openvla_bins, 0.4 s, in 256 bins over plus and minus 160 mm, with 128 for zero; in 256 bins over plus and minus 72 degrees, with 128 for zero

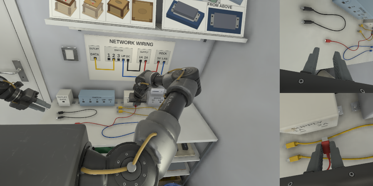R -30 80 917, -18 51 84, 98 4 18, 16. L -487 76 672, 44 49 76, 87 -45 -21, 31. Base. Camera 654, 11 -81 -57

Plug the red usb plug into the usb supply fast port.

129 130 134 128 130 127 0 127 128 128 128 128 128 72 128 128 128
